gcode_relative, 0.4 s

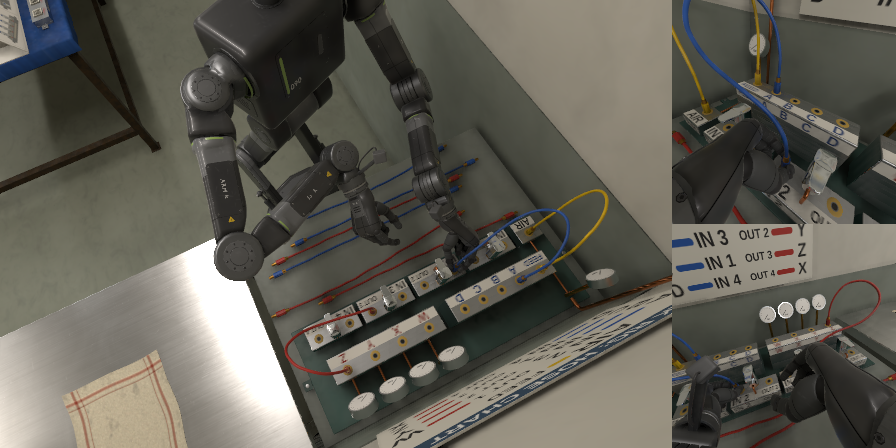R 443 -135 180, 61 33 -72, 52 -85 5, 13, tips 15 27 124, 15 67 125, 6 43 74, -10 40 66, -22 39 60. L 595 -75 66, 32 -62 -71, -89 -46 0, 0, tips 16 -37 123, 17 -58 124, 6 -44 63, -10 -42 56, -22 -42 51. Base. Camera 595 -443 1076, -29 24 -93, 76 65 -7

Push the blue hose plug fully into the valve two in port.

T1 G91 G1 X0.0 Y0.0 Z0.0 A0.0 B0.0 C0.0 S12.2
T2 G91 G1 X0.2 Y-2.8 Z-0.9 A1.0 B-1.5 C-0.1 S0.0
T2 M100 (thumb) 0.8 -3.1 -3.0
T2 M100 (index) 1.1 2.4 -2.2
T2 M100 (ring) -0.9 -0.7 -0.5
